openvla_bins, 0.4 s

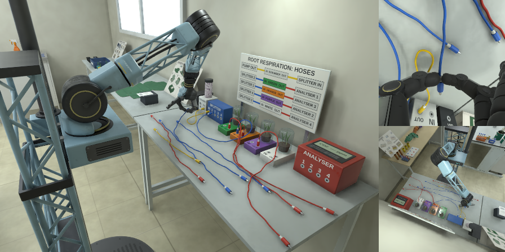R -22 -96 1545, -10 81 58, -90 -32 29, 1, tips 0 -15 158, 30 116 164, 0 9 160, -30 115 165. Base. Camera 659, 0 -90 -43

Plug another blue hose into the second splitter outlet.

191 156 116 129 199 187 0 128 128 128 128 128 128 128 128 128 128 128 128 128 128 128
